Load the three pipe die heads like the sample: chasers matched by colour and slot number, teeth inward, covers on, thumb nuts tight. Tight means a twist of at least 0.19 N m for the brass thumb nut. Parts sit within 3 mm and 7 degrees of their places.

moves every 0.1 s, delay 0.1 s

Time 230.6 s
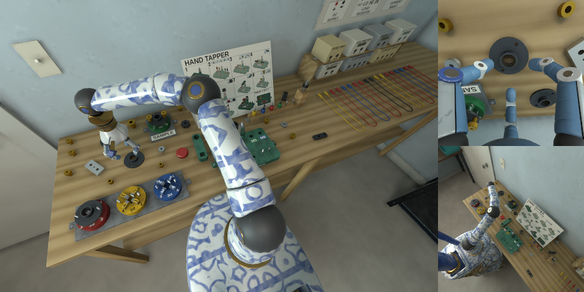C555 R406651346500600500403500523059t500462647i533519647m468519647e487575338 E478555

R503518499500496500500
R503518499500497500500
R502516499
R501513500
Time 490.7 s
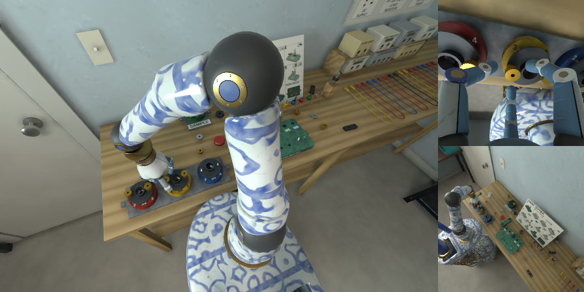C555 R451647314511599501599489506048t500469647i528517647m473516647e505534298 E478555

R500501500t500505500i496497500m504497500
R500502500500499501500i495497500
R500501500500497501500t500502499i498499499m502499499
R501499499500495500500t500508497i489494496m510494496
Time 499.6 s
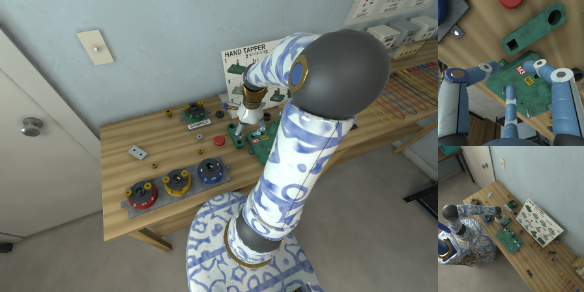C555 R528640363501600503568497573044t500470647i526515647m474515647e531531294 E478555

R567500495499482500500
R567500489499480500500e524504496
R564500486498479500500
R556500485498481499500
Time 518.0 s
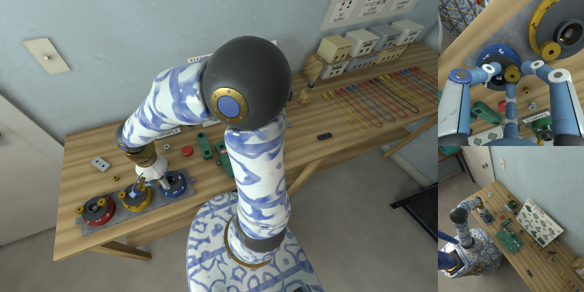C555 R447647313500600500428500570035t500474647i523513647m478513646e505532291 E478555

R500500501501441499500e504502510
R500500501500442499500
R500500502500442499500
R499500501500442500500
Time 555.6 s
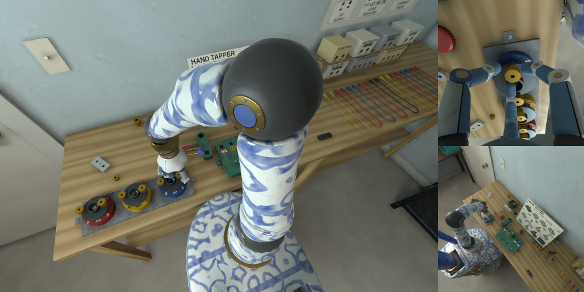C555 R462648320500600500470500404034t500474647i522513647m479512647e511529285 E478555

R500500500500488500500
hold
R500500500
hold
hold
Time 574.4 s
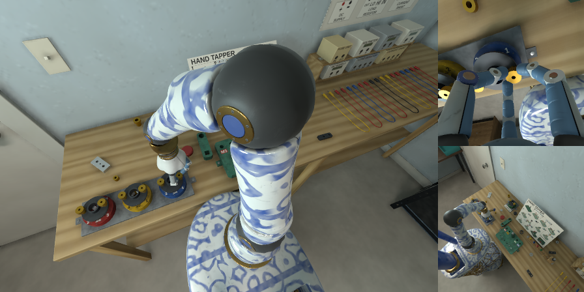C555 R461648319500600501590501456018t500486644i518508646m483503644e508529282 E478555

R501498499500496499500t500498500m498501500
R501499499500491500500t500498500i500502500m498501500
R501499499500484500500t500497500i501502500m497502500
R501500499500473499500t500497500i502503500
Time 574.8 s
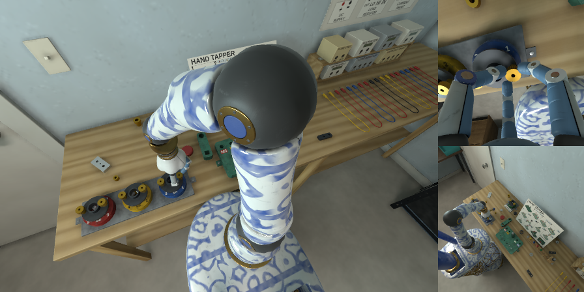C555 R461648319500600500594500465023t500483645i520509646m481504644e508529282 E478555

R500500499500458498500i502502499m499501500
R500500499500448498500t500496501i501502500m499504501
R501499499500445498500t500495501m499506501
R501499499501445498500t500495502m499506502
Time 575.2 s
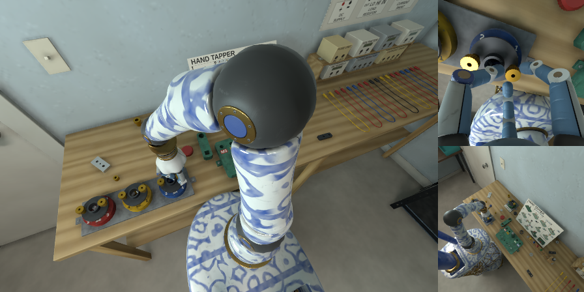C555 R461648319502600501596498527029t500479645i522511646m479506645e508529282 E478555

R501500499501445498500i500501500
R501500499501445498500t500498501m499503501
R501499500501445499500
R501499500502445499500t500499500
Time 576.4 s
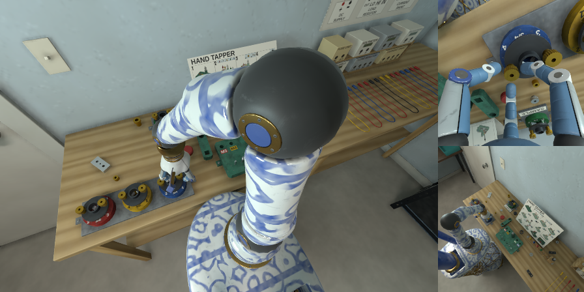C555 R463647319491600504409491541035t500474647i522512646m478513646e513528279 E478555

R500500502500444500500
R499502502500444500500
R499505502500445500500
R499505501500457500500
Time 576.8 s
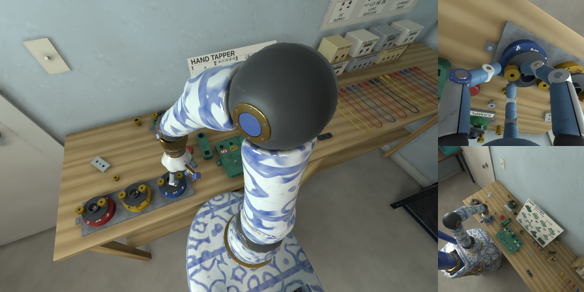C555 R462648320490599496408490462035t500474647i522512646m478513646e512529282 E478555

R500502500500479500500
R500500500500494500500
hold
hold
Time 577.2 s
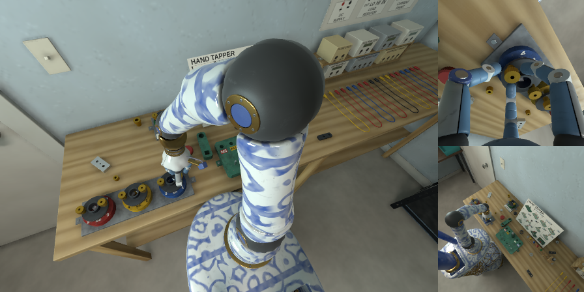C555 R462649320492599493423489437035t500474647i522512646m478513646e511529285 E478555

Rt500505500i497498500m504498500
hold
Rt500505500i497498500
Rt500505500i496498500m504498500
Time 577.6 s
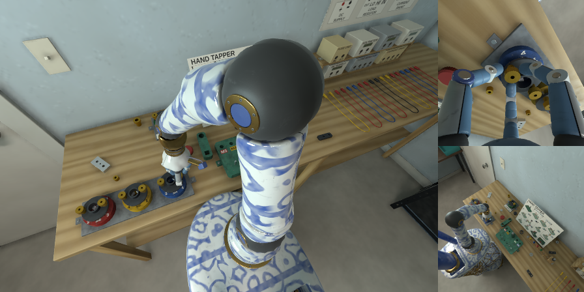C555 R462649320492599493423489437028t500478647i520511646m481511646e511529285 E478555

Rt500505500m504498500
Rt500505500i496498500m504498500
Rt500501500i501501500m504498500
Rt500506497i492496496m507496496
Rt500517491i478487487m521488487
Rt500522488i473484482m526485482
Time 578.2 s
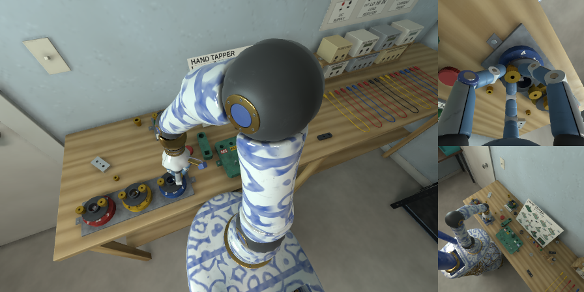C555 R462649320492599493423489437021t500483647i518510646m485509646e511529285 E478555

R500500500500501500500m525486483
R500500500500503500500t500521488i473484482m526485482
R500500499500506500500t500524485i471482478m529484478
R500500499500510500500t500526483i468480475m532482474
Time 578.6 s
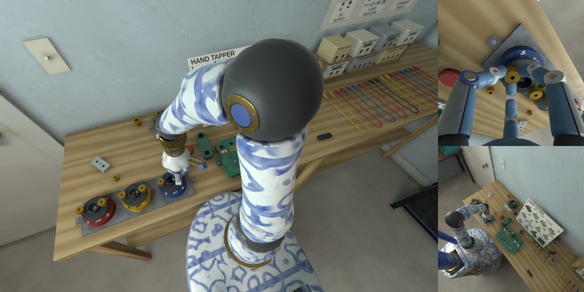C555 R462649320492599493422489439018t500485646i516510646m485508646e511529285 E478555

R500500499500514500500t500521488i473484482m527485481
R500499499500517500500t500522487i472484480m527484480
R501499499500514500500t500525485i468484477m529481477
R501500499500508500500t500527482i464483473m531478473
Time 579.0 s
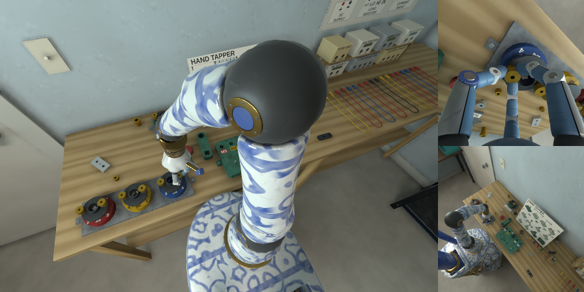C555 R462649320491599496410490457018t500485646i518507646m487511645e511529284 E478555

Ri464484473m530477473
Rt500527483i463485473
Rm529476473
R500499499500505501500
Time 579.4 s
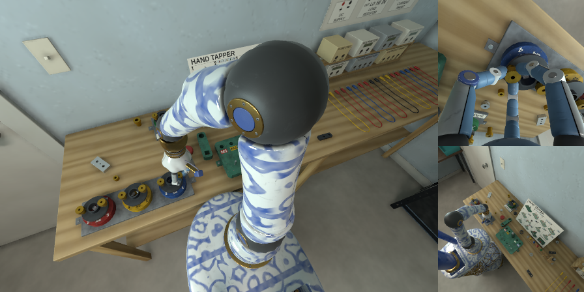C555 R462649320491600496409490461017t500485645i518507645m488511645e511529283 E478555

R500499498500513501500
R500499498500514500500i463486473m529475473
R500499498500508500500i462488473m528474473
hold
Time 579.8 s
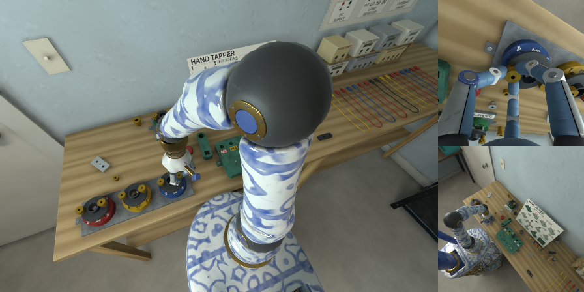C555 R462649320490599498404490474017t500485645i519505645m489512645e511529282 E478555

Ri461489472m527473473
hold
R500499498500505500500t501526483i460490472m526472473
R501499498500512500500
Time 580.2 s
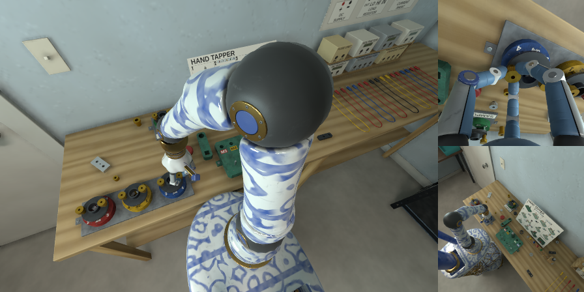C555 R462649320490599498404490475017t500485645i518506645m489512645e512529282 E478555

R501499498499514500500
hold
Rt501526483i460491472m526471472
hold
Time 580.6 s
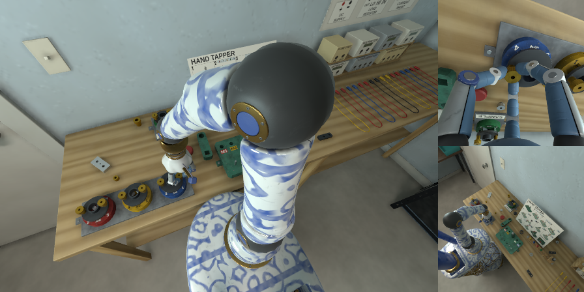C555 R463649320490599499401490488017t500485645i518506645m488511645e512529282 E478555

hold
R500499498500510501500
R500499498500517501500
R500499498500513500500t501526483i460491472m526470472
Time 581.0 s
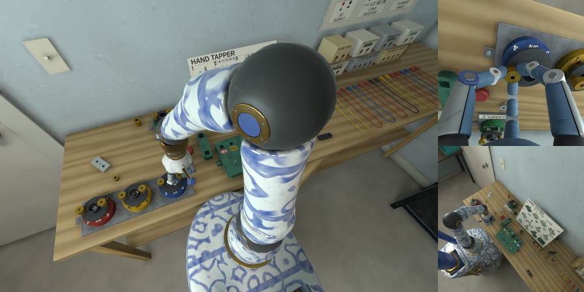C555 R462649319489599500401489496017t500485645i517507645m487511645e512529282 E478555

R500499499500506500500t501526483
Rt501526483i460492472
Rt501526483
Rt501520488i467490478m524477478
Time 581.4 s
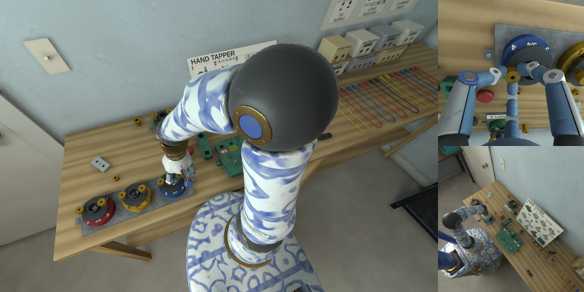C555 R463649319490599501401490503017t500485645i517507645m487510646e512529281 E478555

Rt500507497i488497495m508491495
Rt500499500i501500500m500500501
Rt500499500i501501500m499500500
R500500499t500499500i501502500m499500500
Rt500499500i501502500m498500499
Rt500494500i504504500m495501499
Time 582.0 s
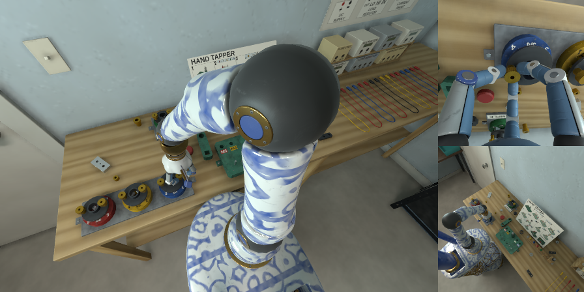C555 R462649319490599501401489504022t500482646i519508646m485513647e512529281 E478555

Rt500491500i505504501m492501500
Ri503504500m492501500
Ri501502501m496500501
Rt500499500i500502500
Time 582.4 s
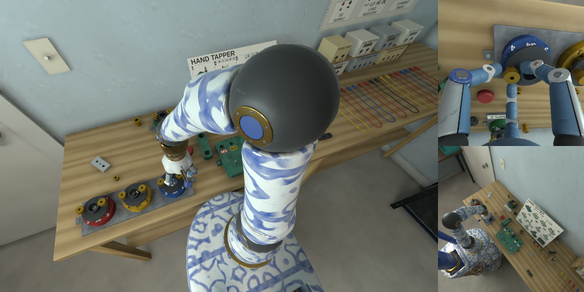C555 R462649319489599501401489504035t500474646i523511646m478513646e512529281 E478555

hold
Ri500503501
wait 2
R500487500t500501500i497501499m503498499
R500475500500502500500t500504499i493497497m507496497
R499473499500508500500t500508497i488493495m512493495
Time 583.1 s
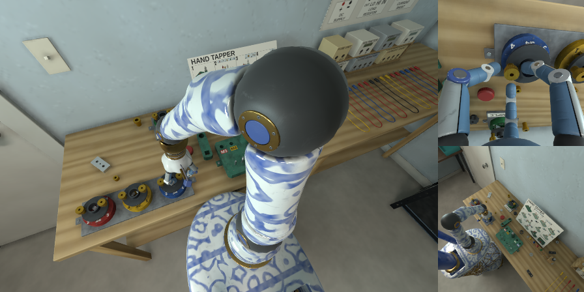C555 R463645319489599501401489504035t500474646i522513646m478513646e514528279 E478555

R496479498500516500500t500500501i502500501m498501501
R493487497500527500500i505503502
R491495496500536500500
R490499496500542500500
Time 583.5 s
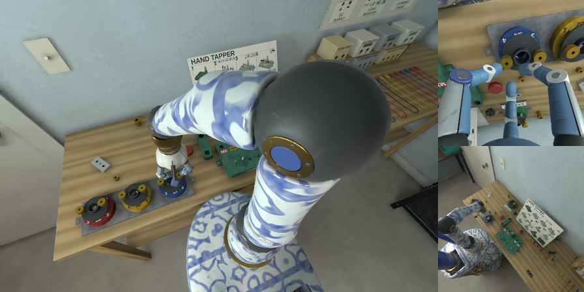C555 R461638318490599504406489534031t500475646i520511646m480512646e517528273 E478555

R489500495499545501500
R488499495500546501500
R488500495500546501500
R489500495500546501500
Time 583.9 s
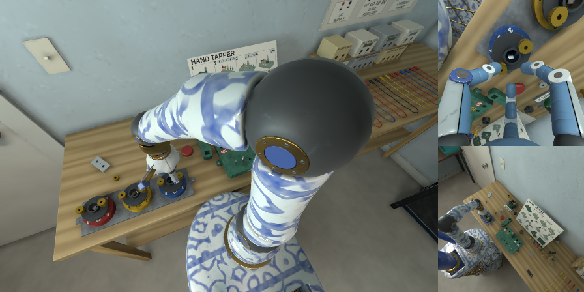C555 R457638317494599509440490579035t500475647i522513646m478513647e515528274 E478555

R489500495500546501500
R489500495500546501500
R488500495500546501500
R489500496500547501500
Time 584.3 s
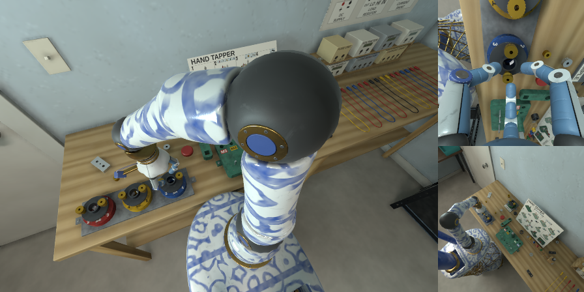C555 R451638314502599511511489599035t500475647i522513646m478513647e511528278 E478555

R489500496500545501500
R491504497500539501500
R493508497500531501500
R495515498500521501500
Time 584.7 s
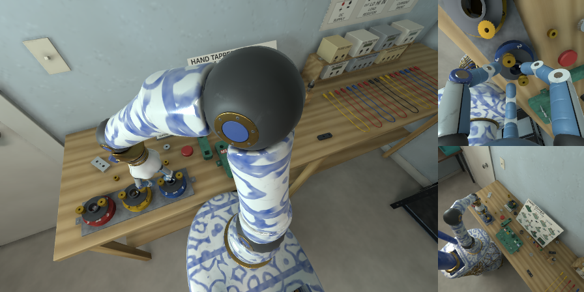C555 R447639313507599508566489574035t500475647i522513646m478513647e506530282 E478555

R497520499500511500500
R499515499499504500500
hold
R501500500
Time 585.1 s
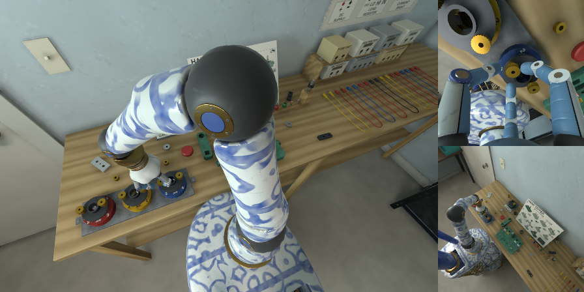C555 R446645312509599506577489563035t500475647i522513646m478513647e501532286 E478555

hold
R500501500
R500505501
R501508501
R500508501
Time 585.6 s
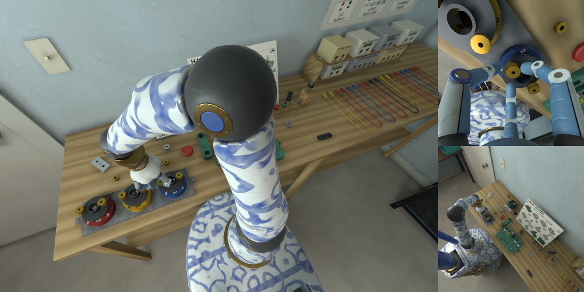C555 R446646312508599506577490563035t500475647i522513646m478513647e500532287 E478555

R500506500
R500504500
hold
hold
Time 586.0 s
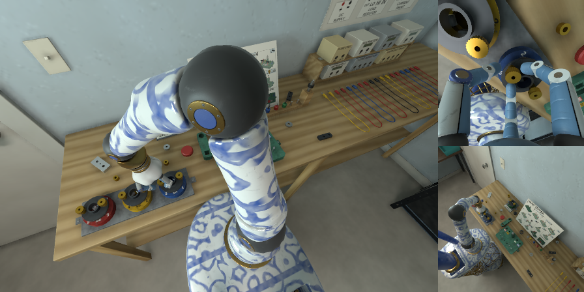C555 R446649312508599506577489563035t500475647i522513646m478513647e499532288 E478555

hold
Rt500506500i496498501m505497500
hold
Rt500506500i496498500m505497500
Rt500506500i495497500m505497500
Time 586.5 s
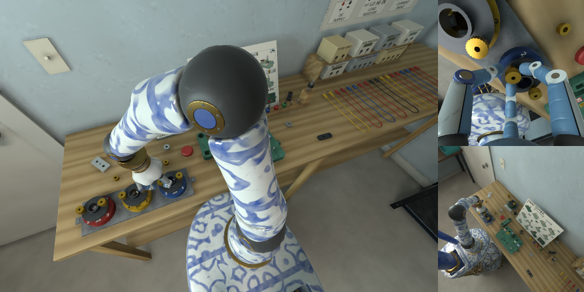C555 R446649312508599506577490563027t500480647i519511647m482511647e499532288 E478555

Rt500506500i495497500m505497500
Rt500506500i499499500m501500500
Rt500502500i497498499m503499499
Rt500512494i483490491m517490491
Rt500522486i470482479m530482479
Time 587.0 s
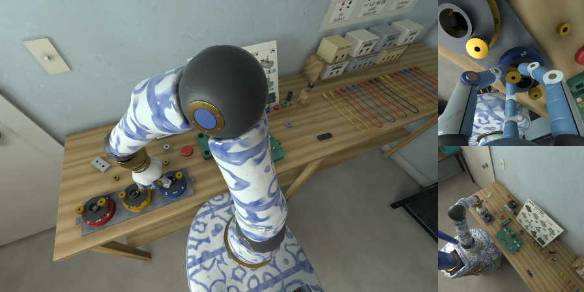C555 R446649312508599506577490563020t500485647i518510648m484510648e499532288 E478555

Rt500529480i462478468m538478468
R501499500500502500500
R501499500501503500500i463481470
R501499500501506500500t500526482i462487472
R501498500500511500500
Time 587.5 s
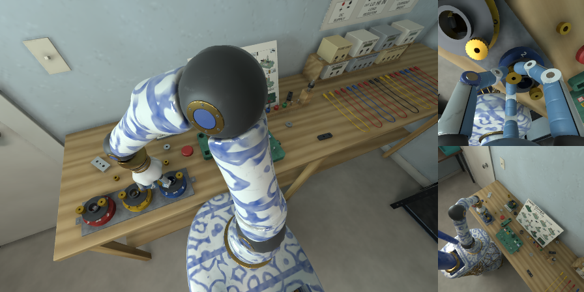C555 R446649312508599507578489562016t500487646i517504646m485509647e499532288 E478555

R501498501500514500500
R501499501500517500500i460489472m536476468
R501498501500515500500t500525483i460491472m534474468
Ri458493471
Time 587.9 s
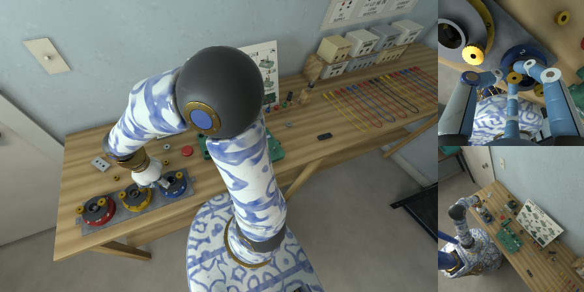C555 R446649312509599505587489549016t500488645i518502646m487512647e498533288 E478555

Ri458494471m533472467
Rt500524485i457494471m535479469
Rt500521485i466488473m525496482
R508498499t500508496i486496492m511498494
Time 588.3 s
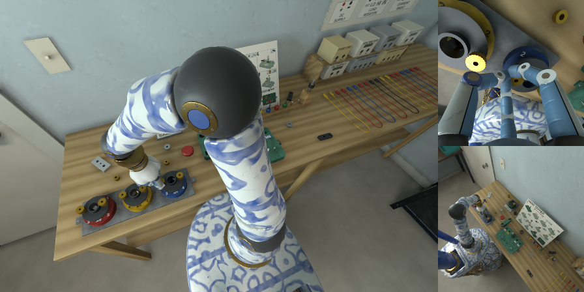C555 R445649312509599505591490540001t500493642i510498642m493494639e498533289 E478555

R508496499t500494503i505506503m495506504
R508495499t500487504i510509505m488510506
Rt500483503i514517504m484515506
Rt500482502i517522503m481517505
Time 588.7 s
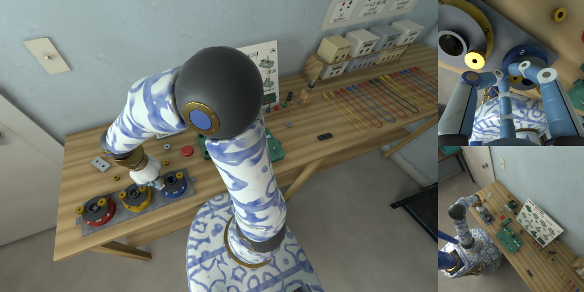C555 R446648312510599504591489540011t500487645i515497644m488494641e498533288 E478555

Ri515520501m486519503
Ri507509500m494511501
Ri499500500m500506500
hold
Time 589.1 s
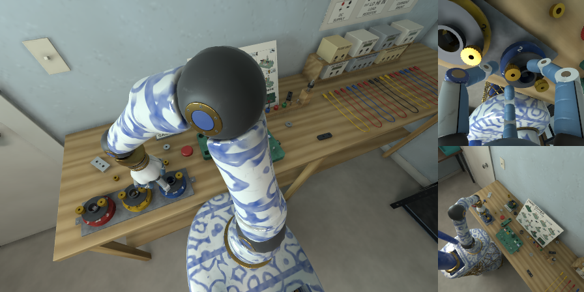C555 R446648312510599504591489540050t500470647i531519646m472515647e499532288 E478555

Ri496496500
Ri498498500
hold
Rt500505500i497498500m503498500
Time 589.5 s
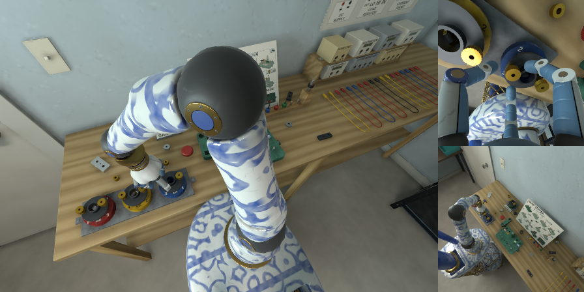C555 R446648312510599504591489540046t500469647i527516647m473516646e499533288 E478555

R500501501500500501500i496498500m504497500
Ri496498500
Rt500505498i494496498m506496498
R500499500500498500500t500501500i498499500m502499500
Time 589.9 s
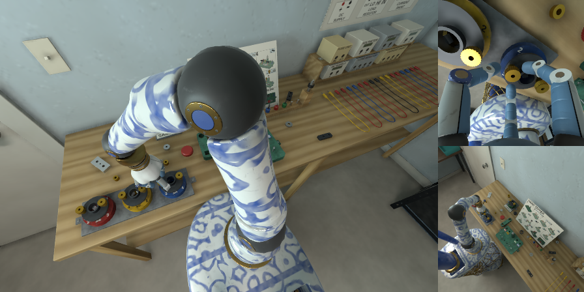C555 R446648312509599504591490540037t500474647i523514646m476513646e499532288 E478555

R500499500500496500500t500499500
R500500500500493500500t500498501m499501501
R500500500500488500500
R501501499500485500500
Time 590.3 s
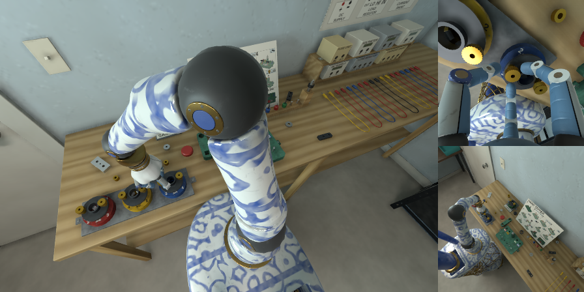C555 R446648312509599505588490547035t500474647i522513646m478513646e499532288 E478555

R501502499500485500500
R501502500500489500500
R500501500500494500500
hold
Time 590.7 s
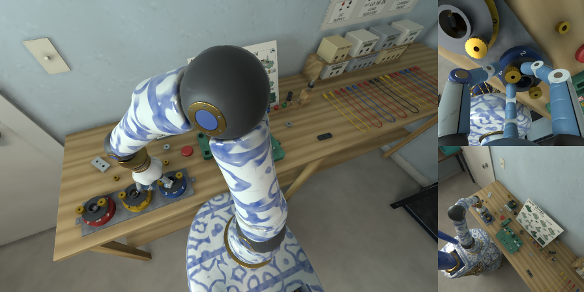C555 R447649312508599507577490563035t500474647i522513646m478513646e499532288 E478555

R500500500
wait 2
R500500500t500502500i499499500m501499500
Rt500506500i496498500m504498500
hold
Rt500506500i496498500m504498500
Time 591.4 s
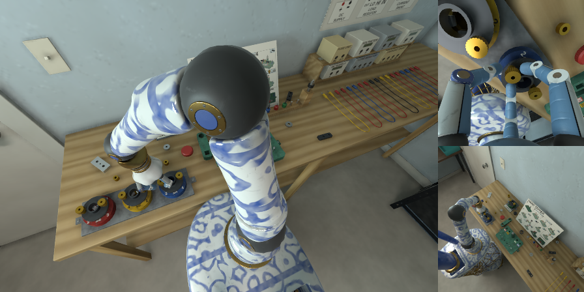C555 R446649312508599507577490563030t500478647i520512647m480512647e499532288 E478555

Rt500506500i496497500m504497500
Rt500506500i496497500m504497500
Rt500506500i501500500m504497500
Rt500504498i495497498m504498498
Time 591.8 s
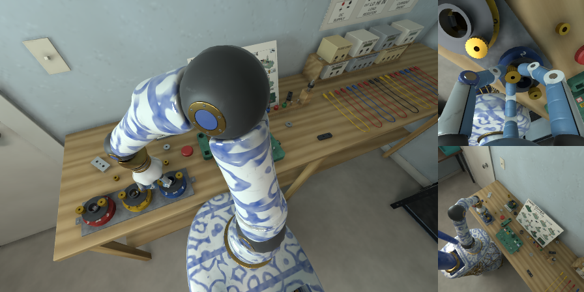C555 R446649312508599507577490563022t500483647i518510647m483510647e499532288 E478555

Rt500515492i480489489m519489489
Rt500521486i471483480m527484480
Rt500521488i472484481m526485482
R500500500500502500500t500520488
R500500500500504500500t500519489i474484482
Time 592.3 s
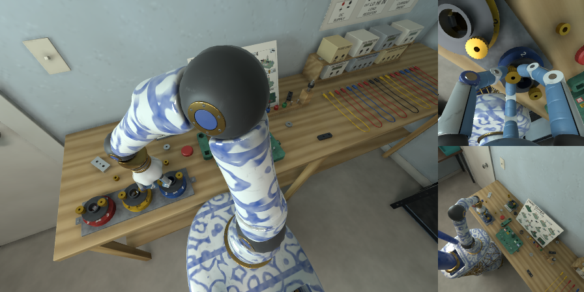C555 R446649312508600507577490563018t500486646i516510646m484509646e499532288 E478555

R500500500500508500500
R500500500500512500500
R500500500500515500500
R499499501500517500500
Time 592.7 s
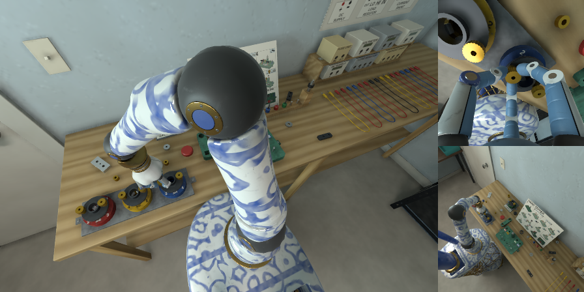C555 R446649312508599505585490551018t500486646i517508646m486511646e499532288 E478555

R499499501500512500500t500520488i470487480m525482481
R500500501500505500500t500523486i466487477m527479478
Rt500525484i463486473m529476474
R500499501t500527482i461485471m530475472
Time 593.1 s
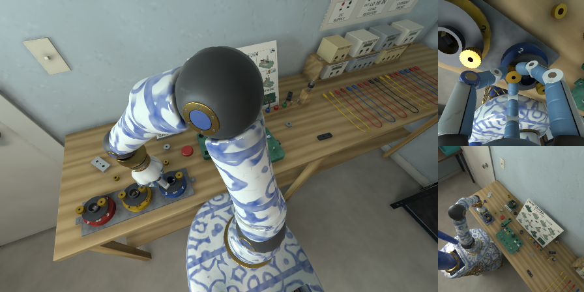C555 R446649312509599504591490539018t500486646i518507646m487512646e498533288 E478555

R500499501500501500500i461486471
R500499501500507500500m530474472e501501504
R499499501500515500500
R500499501500513500500t501526483i460487471
R500499502500506500500i460488471m532482474
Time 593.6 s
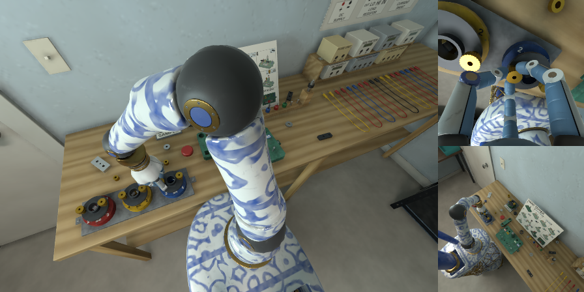C555 R446649312509600503596490527014t500489645i519506646m486500644e498533289 E478555

Ri461485470m526497482
Rt500520486i469481473m524498484
Rt500517489i473483479m521498486
R506498496t500508496i488493493m509499495
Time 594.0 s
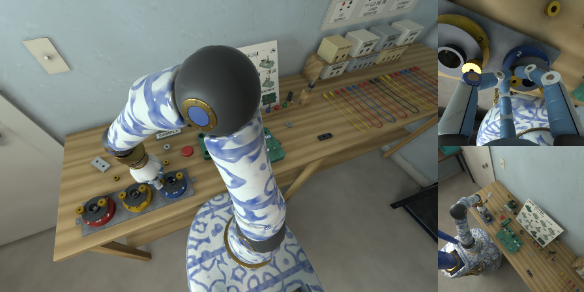C555 R445649313509600503596490525006t500492642i512508645m492492639e498533289 E478555

R507496496t500499500i503509504m500499500
R507496498t500494502i510514506m495505503
Rt500493501i510515505m494506502
Rt500494500i508515504m495506502
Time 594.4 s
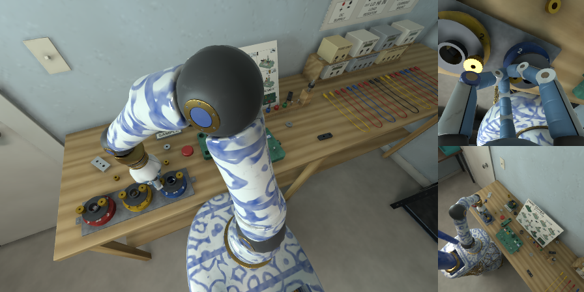C555 R445647313509600503596490525009t500488644i512496642m489494640e498533289 E478555

Rt500489502i514515505m490512504
Rt500485502i517516503m485517505
Rt500487502i514516501m483519505
Rt500492501i504507500m490513503
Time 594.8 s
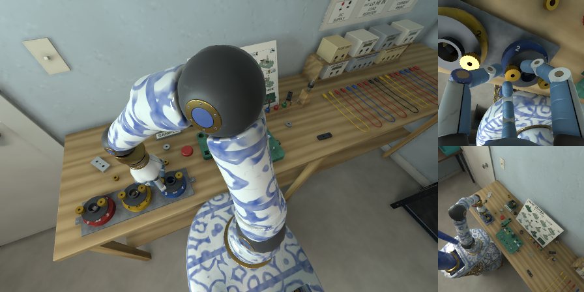C555 R446648313510599503596490525037t500475646i528513647m478507645e499533289 E478555

Ri497500500m498506501
Rm502501500
Rt500499500
R500500500t500504500i497498500m504498500
